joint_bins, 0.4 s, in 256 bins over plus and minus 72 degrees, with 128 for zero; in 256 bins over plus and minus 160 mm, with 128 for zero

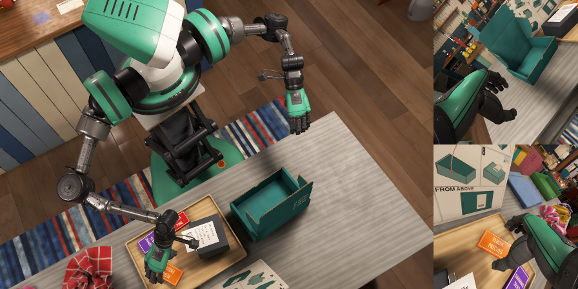R joints 64 57 -63 98 38 -99 98, 533 -369 948, 0 1 -100, 42 -91 -1, 82, tips 15 -2 124, 21 95 126, 4 95 126, -13 96 122, -28 97 106. L joints 13 63 9 129 74 -77 4, 431 263 1065, 10 -4 -99, -85 51 -11, 52, tips 15 -13 124, 21 -80 125, 4 -80 125, -12 -81 122, -28 -83 109. Torso joints 291. Base. Camera 926 -293 2395, -40 20 -89, 60 79 -9

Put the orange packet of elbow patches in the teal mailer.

129 127 127 127 128 127 130 219 128 128 128 128 128 128 128 128 128 128 128 128 128 128 128 128 128 128 128 128 128 128 139 128 128 128 128 128 128 128 128 128 128 128 128 128 128 128 128 128 128 128
